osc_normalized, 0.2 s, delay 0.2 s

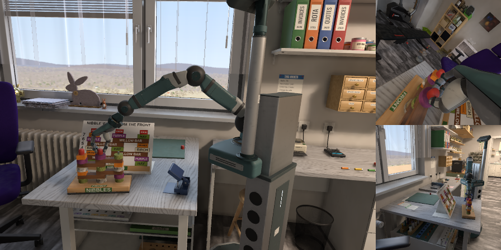R 508 544 945, 1 4 -100, 67 74 3, 16, tips 15 30 124, 25 64 126, 4 58 124. Base. Camera -547 1021 1341, 69 -69 -23, -70 -71 4

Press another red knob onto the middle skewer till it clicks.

[0.006, -0.004, 0.049, 0.000, 0.000, 0.000, 0.18, -0.001, -0.062, 0.000, -0.005, 0.045, -0.006, 0.010, 0.084, 0.001, 0.000, 0.000, 0.000]
